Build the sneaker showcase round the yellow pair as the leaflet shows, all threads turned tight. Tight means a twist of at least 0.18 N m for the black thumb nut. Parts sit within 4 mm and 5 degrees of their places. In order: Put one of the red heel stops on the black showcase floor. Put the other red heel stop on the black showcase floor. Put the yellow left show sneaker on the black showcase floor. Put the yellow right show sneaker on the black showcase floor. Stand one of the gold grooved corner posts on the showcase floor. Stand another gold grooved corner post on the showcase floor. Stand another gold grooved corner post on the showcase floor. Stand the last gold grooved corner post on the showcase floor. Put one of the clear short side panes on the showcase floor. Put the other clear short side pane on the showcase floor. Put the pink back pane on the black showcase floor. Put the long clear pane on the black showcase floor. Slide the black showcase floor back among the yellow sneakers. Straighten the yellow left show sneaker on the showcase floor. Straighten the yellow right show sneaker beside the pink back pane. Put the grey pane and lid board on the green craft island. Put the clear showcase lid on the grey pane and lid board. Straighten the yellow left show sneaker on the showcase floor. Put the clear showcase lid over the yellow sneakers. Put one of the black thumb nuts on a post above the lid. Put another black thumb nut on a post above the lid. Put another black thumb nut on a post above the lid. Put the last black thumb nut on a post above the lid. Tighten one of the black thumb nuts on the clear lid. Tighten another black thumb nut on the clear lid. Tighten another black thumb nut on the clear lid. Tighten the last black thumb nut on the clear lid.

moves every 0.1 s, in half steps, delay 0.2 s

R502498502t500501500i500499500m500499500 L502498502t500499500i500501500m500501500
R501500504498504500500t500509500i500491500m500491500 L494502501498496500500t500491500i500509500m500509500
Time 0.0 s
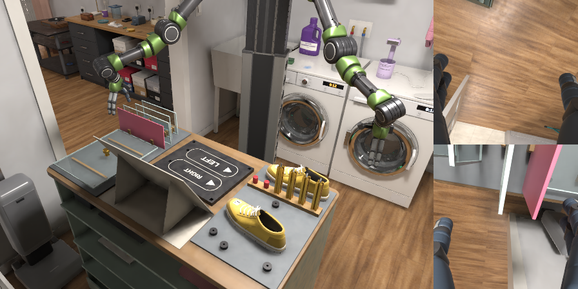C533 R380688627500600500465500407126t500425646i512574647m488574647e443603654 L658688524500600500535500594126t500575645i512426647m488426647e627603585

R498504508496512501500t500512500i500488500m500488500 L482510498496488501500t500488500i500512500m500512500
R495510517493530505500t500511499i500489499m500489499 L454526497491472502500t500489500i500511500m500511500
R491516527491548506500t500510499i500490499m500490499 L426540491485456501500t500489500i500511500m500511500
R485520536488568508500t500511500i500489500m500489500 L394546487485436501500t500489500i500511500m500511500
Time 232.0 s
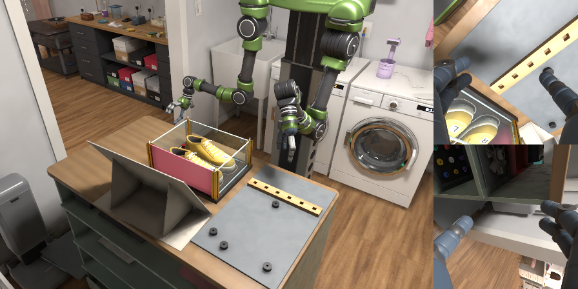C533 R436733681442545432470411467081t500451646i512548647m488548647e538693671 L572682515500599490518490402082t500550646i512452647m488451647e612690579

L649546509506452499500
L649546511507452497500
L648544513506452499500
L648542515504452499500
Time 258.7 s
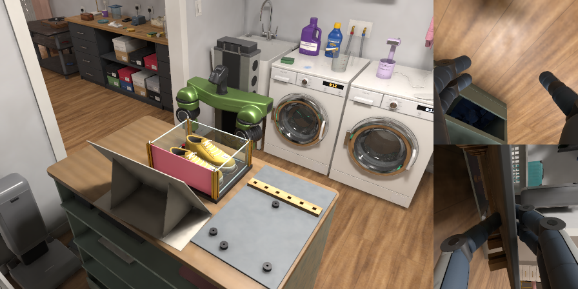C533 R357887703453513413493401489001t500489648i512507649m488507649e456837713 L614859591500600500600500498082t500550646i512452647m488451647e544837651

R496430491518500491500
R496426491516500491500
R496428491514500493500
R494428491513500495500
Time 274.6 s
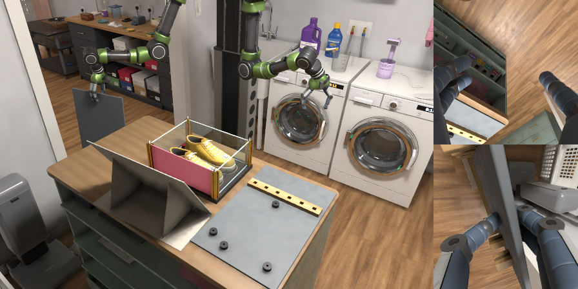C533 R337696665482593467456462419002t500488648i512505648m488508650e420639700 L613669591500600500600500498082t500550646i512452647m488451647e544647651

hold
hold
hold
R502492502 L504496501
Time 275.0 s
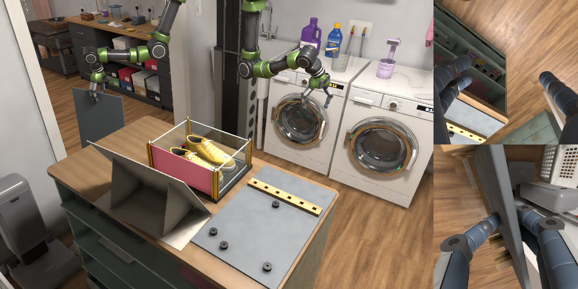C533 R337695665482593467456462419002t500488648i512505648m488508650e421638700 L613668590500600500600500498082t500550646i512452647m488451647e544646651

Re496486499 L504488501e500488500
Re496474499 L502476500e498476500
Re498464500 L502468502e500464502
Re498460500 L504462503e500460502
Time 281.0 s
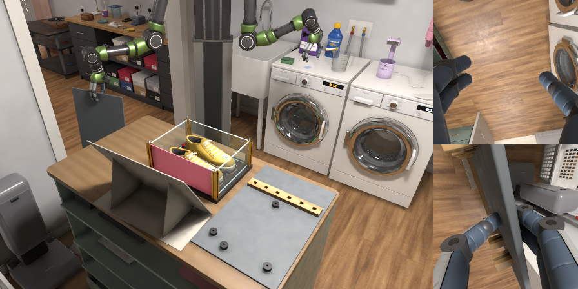C533 R337695664482593467456462418002t500488648i512505648m488508650e413629713 L638655719500600500583500556082t500550646i512452647m488451647e547634728

R493492533498510500500 B490492520
R496490532498510500500 B490492520
R494490531498510502500 B491492519
R494490529500510502500 B491493518
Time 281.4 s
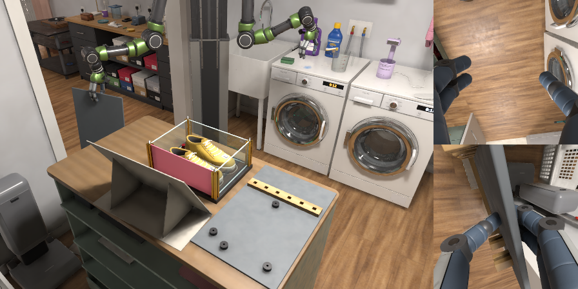C533 R337695664482593467456462418002t500488648i512505648m488508650e412629714 L635655733500600500579500561082t500550646i512452647m488451647e544634736

R495492527500508502500 B491493517
R496492528500508500500 B492493517
R496492528498508500500 B492494516
R495492525498508502500 B493494515
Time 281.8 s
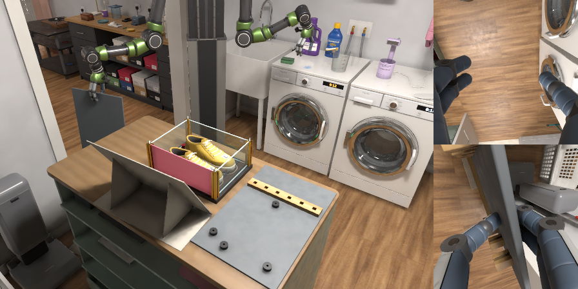C533 R337695664482593467456462418002t500488648i512505648m488508650e411630716 L633655743500600500576500565082t500550646i512452647m488451647e542634742

R495490524498508502500 B493494514
R496490522 B494495513
R498492520498506500500 B494496512
R498492520 B495496511
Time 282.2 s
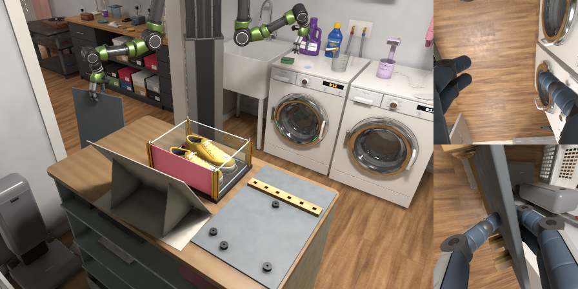C533 R337695664482592467456462419002t500488648i512505648m488508650e411630716 L630655754500600500573500569082t500550646i512452647m488451647e539634748

R498490518500506502500 B495496510
R499490516 B495496509
R499492514498504502500 B496497508
R499492514498504500500 B497497506
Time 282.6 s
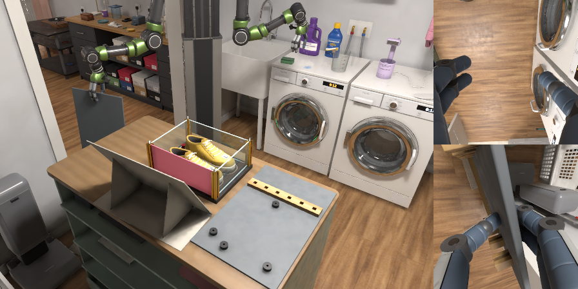C533 R337695664482593467456462418002t500488648i512505648m488508650e410630717 L628655760500600500570500571082t500550646i512452647m488451647e538634752

R500492512 B497498505
R500490510 B498498505
R500490508498502502500
B499499502
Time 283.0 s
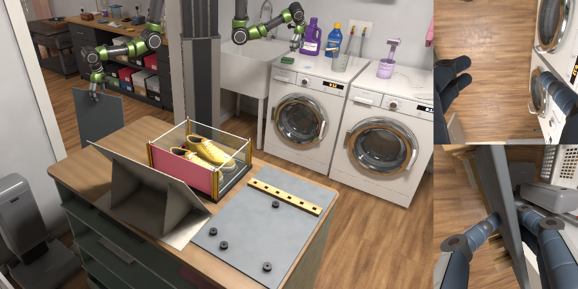C533 R337695664482593467456462419002t500488648i512505648m488508650e410631718 L627655764500600500569500572082t500550646i512452647m488451647e536634754

hold
hold
hold
R501486504500492500500
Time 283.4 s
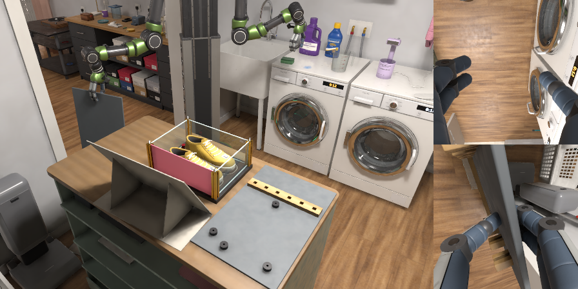C533 R337695664482593467456462419002t500488648i512505648m488508650e410631718 L627655765500600500569500573082t500550646i512452647m488451647e536634755

R501480506502482498500
R498470508504468499500
R496462509509456498500
R496456511511448498500
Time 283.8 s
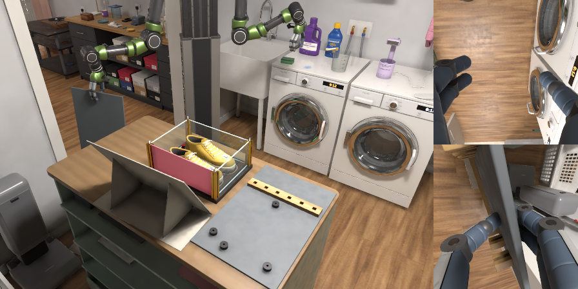C533 R337694664485593467461463416002t500488648i512505648m488508650e410630717 L627655765500600500569500573082t500550646i512452647m488451647e536634755

R496456511511444498500
R496454509511442498500
R496452507512442500500
R496450507512442502500
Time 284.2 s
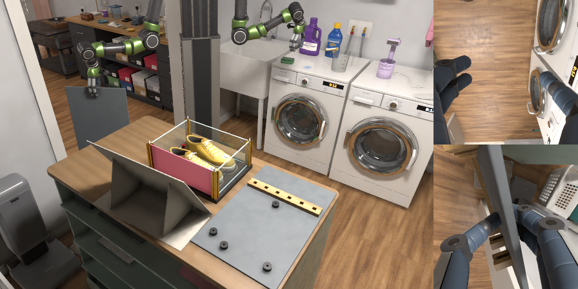C533 R336689666495595469485469406002t500488648i512505648m488508650e407630716 L627655765500600500569500573082t500550646i512452647m488451647e536634755

R499452506512442502500
R499450504509442504500
R499448504509442504500
R502444502509442504500
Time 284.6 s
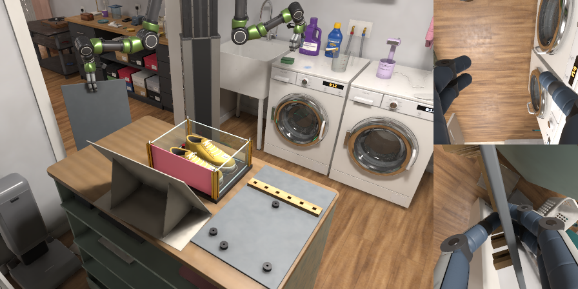C533 R335681666505597478524477406002t500487649i512505648m488507650e406629714 L627655765500600500569500573082t500550646i512452647m488451647e536634755

R502442502509442506500
R500438500509442508500
R500434500509442508500
R500428498509442508500
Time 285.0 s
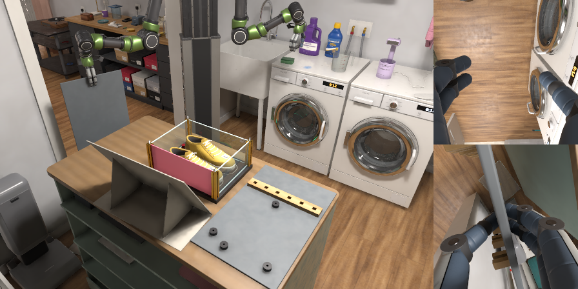C533 R335673666509599486553483417002t500487649i512504648m488507649e406629713 L627655765500600500569500573082t500550646i512452647m488451647e536634755

R500420498506444509500
R498410498506444511500
R497402495506446511500
R495398495506452511500
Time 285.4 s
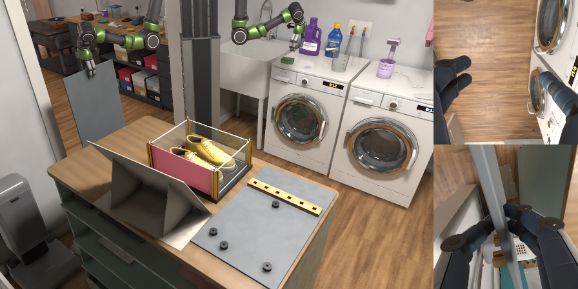C533 R334661666507600495582491443002t500487649i512504647m488507649e408629712 L627655765500600500569500573082t500550646i512452647m488451647e536634755

R495398493504458511500
R493398493504462513500
R493396493504466513500t500533483i500467477m500474485
R494398491502470511500
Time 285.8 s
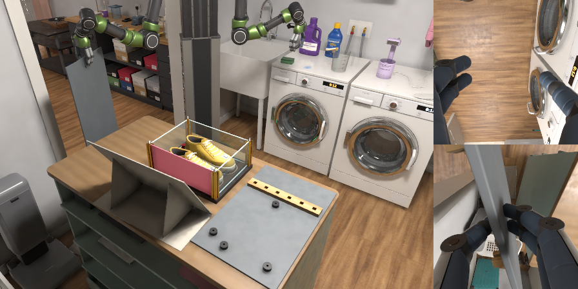C533 R333644664501600499595499470001t500486649i512503647m488506649e407628711 L627655765500600500569500573082t500550646i512452647m488451647e536634755

R494396489502472511500
R496398487500474510500
R497398485500476510500
R497400483500478510500
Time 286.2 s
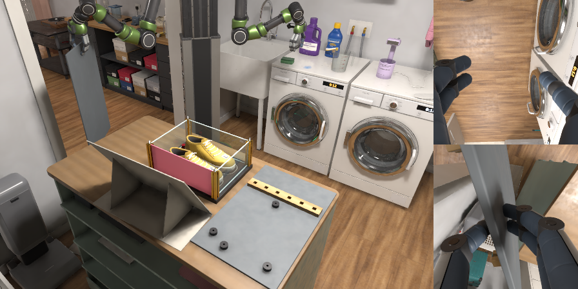C533 R331627662494600500599506488001t500486649i512503647m488506649e403626707 L627655766500600500569500573082t500550646i512452647m488451647e536634755

R496400479500480508500
R497400475500482508500
R499400473500482508500t500534481i500468477m500475486
R500402469498482508500
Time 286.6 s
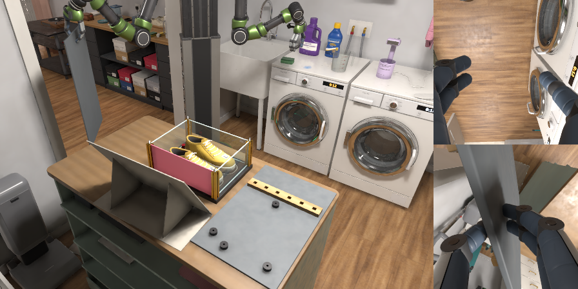C533 R330611658488599499599512502001t500486649i512503647m488506648e397622700 L627655766500600500569500573082t500550646i512452647m488451647e536634755

R502402468498484508500
R503404466498486508500
R503404466499486506500
R503406464499486506500
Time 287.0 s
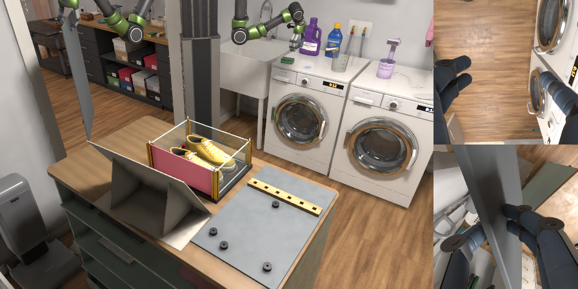C533 R329595652484599497598516512001t500486649i512503647m488506648e390615691 L627655765500600500569500573082t500550646i512452647m488451647e536634755

R503410466499488506500
R504426472499490506500
R502444480
R504464491499496504500t500535481i500469478m500476487
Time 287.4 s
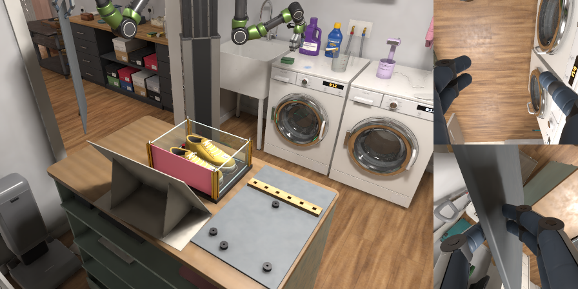C533 R329580645481598496596519520001t500486649i512503647m488506648e385605682 L627655765500600500569500573082t500550646i512452647m488451647e536634755

hold
hold
hold
hold
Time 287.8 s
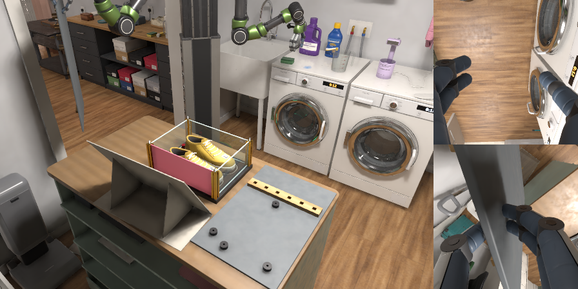C533 R329575642480598495595520522001t500486649i512503647m488506648e383601678 L627655765500600500569500573082t500550646i512452647m488451647e536634755

hold
hold
R507492507
R506492509
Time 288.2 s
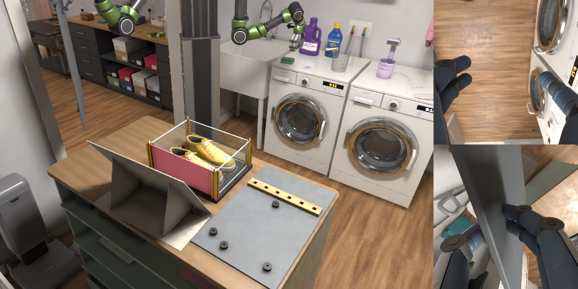C533 R329575642480598495595520522001t500486649i512503647m488506648e383601678 L627655766500600500569500573082t500550646i512452647m488451647e536634755

hold
hold
Rt500536480i500470479m500477488
hold
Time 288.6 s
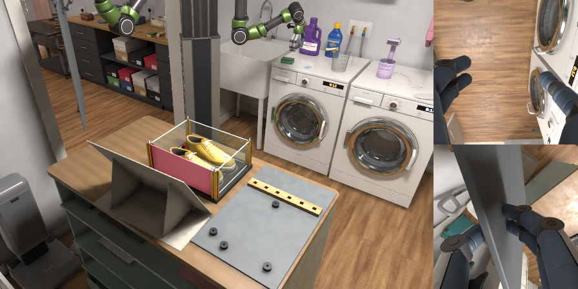C533 R329576643480598495595521522001t500486649i512503647m488505648e383601679 L627655765500600500569500573082t500550646i512452647m488451647e536634755

hold
R507490497502498500500
R511490488502496500500
R515488476500494500500
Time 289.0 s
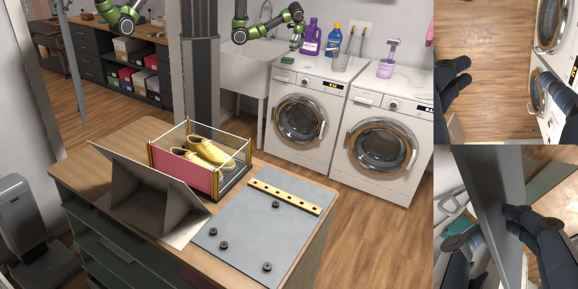C533 R329576643480598495595520522001t500486649i512503647m488506648e383601679 L627655765500600500569500573082t500550646i512452647m488451647e536634755

R519488467500492502500
R522488460500490502500
R525488454500488502500
R526488450498486500500
